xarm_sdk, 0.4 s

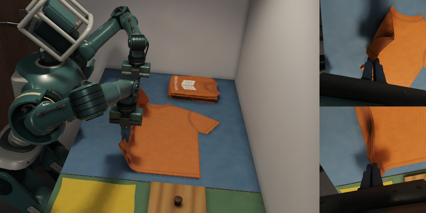R 318 -104 897, 0 0 -100, 100 -1 0, 3. L 319 170 945, 0 0 -100, 100 0 0, 4. Base. Camera 445 -1215 1708, -1 86 -51, 100 6 8
right.set_servo_cartesian([317.7, -104.2, 897.3, 179.9, 0.1, 89.7])
right.set_gripper_position(19)
left.set_servo_cartesian([319.5, 169.7, 944.9, 179.9, 0.1, 89.9])
left.set_gripper_position(33)
base.move(0.0, 0.0, 0.0)

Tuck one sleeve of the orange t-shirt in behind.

right.set_servo_cartesian([313.7, -103.9, 895.4, 180.4, 0.2, 89.7])
right.set_gripper_position(42)
left.set_servo_cartesian([312.6, 169.6, 943.4, 181.1, 0.2, 90.6])
left.set_gripper_position(51)
